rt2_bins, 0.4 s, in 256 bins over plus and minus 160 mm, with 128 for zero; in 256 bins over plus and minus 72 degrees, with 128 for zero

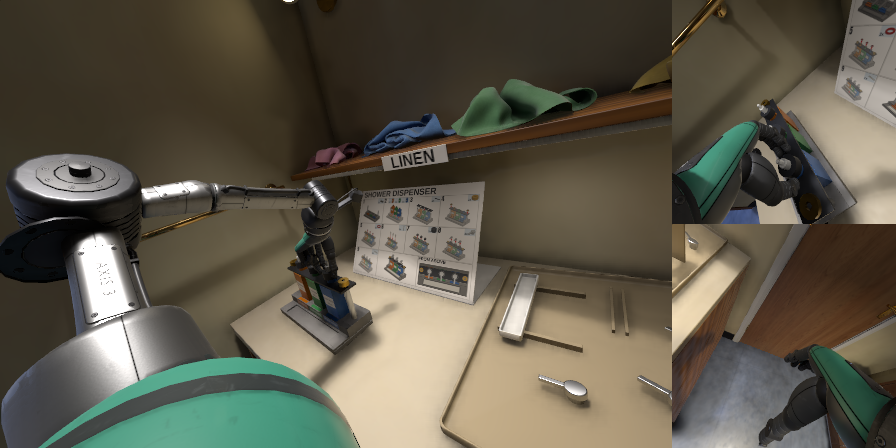R 448 -217 94, 0 0 -100, 100 1 0, 96, tips 15 -12 123, 21 106 124, 4 106 125, -13 107 122, -28 104 102. L 323 664 160, 1 -1 -100, 18 -98 1, 40, tips 15 -20 124, 24 -75 126, 7 -74 125, -10 -40 66, -22 -39 60. Base. Head 67 9. Camera 176 86 439, 32 91 -27, 88 -39 -27

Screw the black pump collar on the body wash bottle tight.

0 128 128 128 128 128 128 0 128 128 128 128 128 128 128 128 128 128 128 128 128 128 128 127 128 128 127 130 213 157 128 126 128 128 131 128 127 130 128 128 128 128 128 128 128 128 128 128 128 128
